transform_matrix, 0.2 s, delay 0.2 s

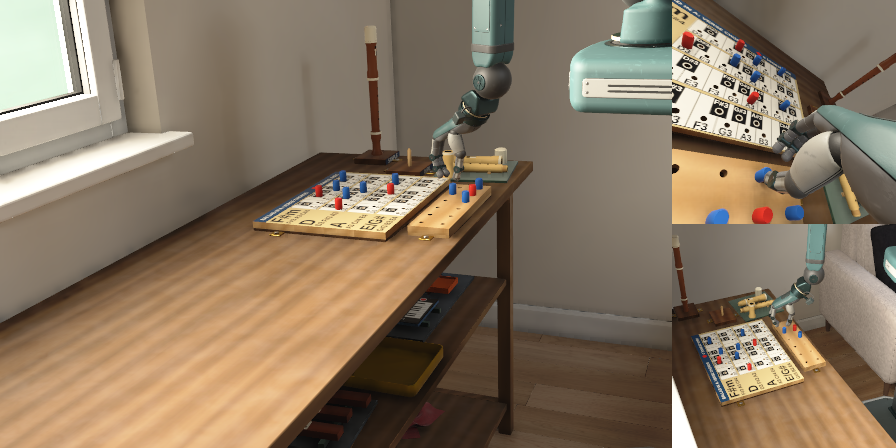R 490 -178 846, 0 0 -100, 91 -41 0, 24, tips 15 27 124, 24 67 125, 6 66 125. Base. Camera -202 1444 1318, 49 -81 -31, -86 -50 -7
matrix: 0.415 0.910 0.003 0.490 0.910 -0.415 0.000 -0.178 0.002 0.003 -1.000 0.846; gripper: 0.024; thumb: 0.015 0.027 0.124; index: 0.024 0.067 0.125; middle: 0.006 0.066 0.125
base: 0.000 0.000 0.000

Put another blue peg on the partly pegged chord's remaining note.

matrix: 0.413 0.911 0.001 0.482 0.911 -0.413 0.004 -0.177 0.004 -0.001 -1.000 0.823; middle: 0.006 0.067 0.125
